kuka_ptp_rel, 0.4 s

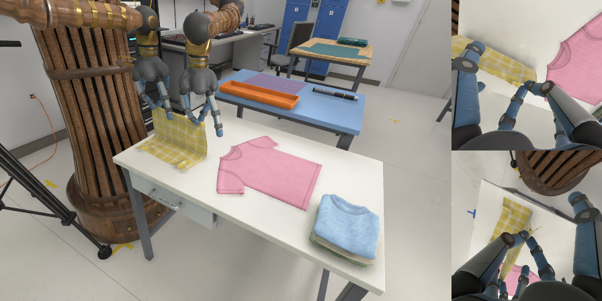R joints 14 60 -112 111 54 -83 13, 386 104 859, 0 0 -100, -4 100 0, 0, tips 0 -7 180, 116 0 177, -1 11 180, -116 0 177. L joints 55 53 -104 106 50 -89 -32, 575 183 859, 0 0 -100, -4 100 0, 0, tips 0 6 179, 116 0 177, 0 -10 180, -116 0 177. Torso joints 478. Base. Camera 1191 -205 1231, -63 53 -57, 61 79 6

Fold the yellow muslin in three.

R: PTP_REL {A1 -3.87, A2 -2.24, A3 0.17, A4 -4.32, A5 -1.44, A6 1.42, A7 0.56}
R: GRIP(0.6)
L: PTP_REL {A1 3.94, A2 -0.58, A3 -3.33, A4 -0.68, A5 -1.52, A6 2.66, A7 -2.35}
